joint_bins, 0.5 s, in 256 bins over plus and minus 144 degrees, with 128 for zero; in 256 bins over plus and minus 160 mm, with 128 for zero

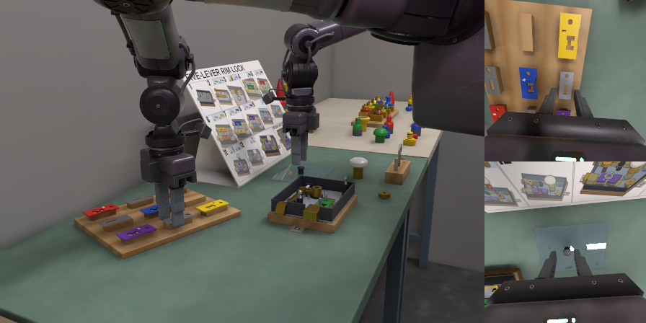R joints 96 19 -112 79 -71 9 -53, 539 -95 897, 0 0 -100, 38 -92 0, 34. L joints 105 58 -125 101 -66 3 43, 465 322 884, 0 0 -100, -100 -3 0, 34. Torso joints 747. Base. Camera -214 708 1208, 74 -61 -28, -64 -77 -2

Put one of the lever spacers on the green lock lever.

128 128 128 128 128 128 128 78 128 128 128 128 128 128 128 1 128 128 128 128
